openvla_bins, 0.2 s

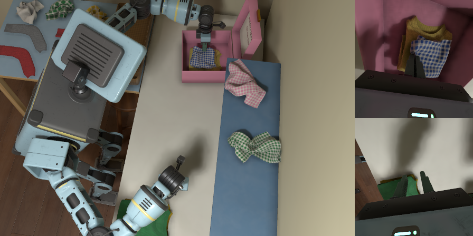R -11 265 1468, 4 28 96, 99 11 -7, 33. L 138 -355 1899, 1 59 81, -2 81 -59, 3. Base. Camera 2399, -1 -44 -90

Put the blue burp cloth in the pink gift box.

128 128 128 128 128 128 77 128 129 130 128 128 128 11 128 128 128
